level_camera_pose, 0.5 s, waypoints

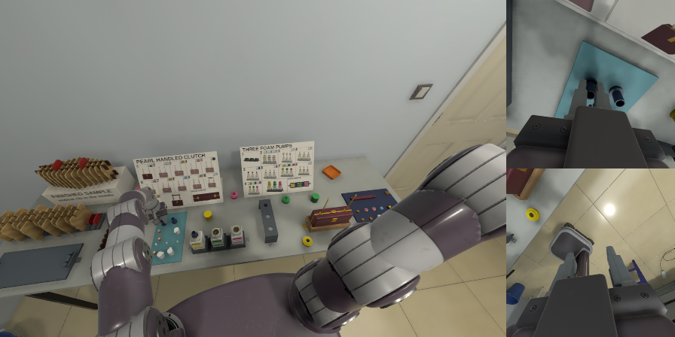R 436 611 203, 0 100 0, 90 0 -44, 53. L -465 875 458, 0 100 -1, 93 0 36, 16. Base. Camera 913, 0 73 69, 100 0 0
R609653301500600500590500456053 L384719364500600499593500536016 B500500500

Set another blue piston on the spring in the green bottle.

L400700359500600499593500536011
